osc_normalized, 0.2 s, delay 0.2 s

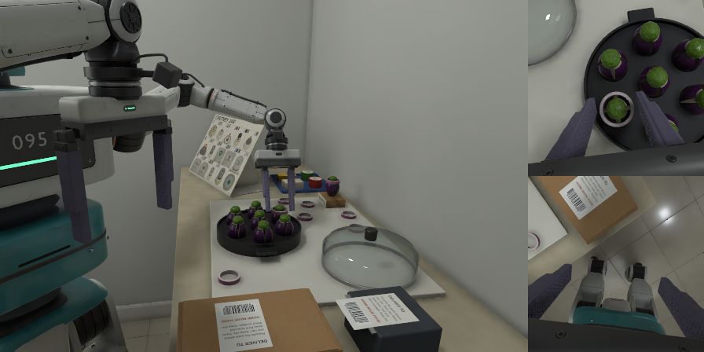R 302 41 257, 0 0 -100, 0 -100 0, 128. L 262 577 86, 27 -32 -91, -76 -65 0, 59. Base. Camera 707 -259 455, -49 82 -28, 85 52 2

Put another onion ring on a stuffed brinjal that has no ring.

[0.000, 0.000, 0.000, 0.000, 0.000, 0.000, -1.00, 0.007, 0.038, 0.098, -0.004, -0.001, 0.014, 0.08, 0.000, 0.000, 0.000]
